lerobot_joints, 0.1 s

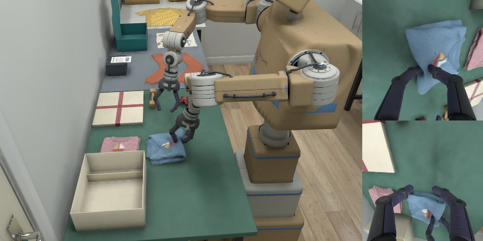R joints 90 24 -110 89 -58 -6 -25, 451 -168 889, 17 15 -97, -99 0 -17, 40, tips 0 -28 146, 0 28 147. L joints 83 -7 -113 82 -61 -21 -2, 390 5 846, 28 -10 -96, 96 -1 28, 5, tips 0 17 146, 0 -5 147. Torso joints 557. Base. Camera 392 987 1694, -1 -80 -60, -100 2 -1
{"right_j1.pos": 90.3, "right_j2.pos": 23.7, "right_j3.pos": -110.3, "right_j4.pos": 89.5, "right_j5.pos": -57.6, "right_j6.pos": -5.5, "right_j7.pos": -25.5, "right_grip.pos": 32, "right_thumb_x.pos": 0.0, "right_thumb_y.pos": -28.3, "right_thumb_z.pos": 145.9, "right_index_x.pos": 0.0, "right_index_y.pos": 28.1, "right_index_z.pos": 147.0, "left_j1.pos": 83.2, "left_j2.pos": -7.1, "left_j3.pos": -113.3, "left_j4.pos": 82.4, "left_j5.pos": -60.8, "left_j6.pos": -20.6, "left_j7.pos": -2.4, "left_grip.pos": 4, "left_thumb_x.pos": 0.0, "left_thumb_y.pos": 17.2, "left_thumb_z.pos": 146.3, "left_index_x.pos": 0.0, "left_index_y.pos": -4.5, "left_index_z.pos": 146.6, "t1.pos": 556.6, "forward.pos": 0.0, "left.pos": 0.0, "turn_left.pos": 0.0}

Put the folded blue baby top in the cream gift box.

{"right_j1.pos": 90.3, "right_j2.pos": 23.7, "right_j3.pos": -110.3, "right_j4.pos": 89.5, "right_j5.pos": -57.6, "right_j6.pos": -5.5, "right_j7.pos": -25.5, "right_grip.pos": 32, "right_thumb_x.pos": 0.0, "right_thumb_y.pos": -28.5, "right_thumb_z.pos": 145.9, "right_index_x.pos": 0.0, "right_index_y.pos": 28.3, "right_index_z.pos": 147.0, "left_j1.pos": 83.4, "left_j2.pos": -7.2, "left_j3.pos": -113.3, "left_j4.pos": 82.7, "left_j5.pos": -61.0, "left_j6.pos": -21.0, "left_j7.pos": -1.9, "left_grip.pos": 0, "left_thumb_x.pos": 0.0, "left_thumb_y.pos": 0.6, "left_thumb_z.pos": 139.6, "left_index_x.pos": 0.0, "left_index_y.pos": 17.9, "left_index_z.pos": 134.0, "t1.pos": 556.6, "forward.pos": 0.0, "left.pos": 0.0, "turn_left.pos": 0.0}
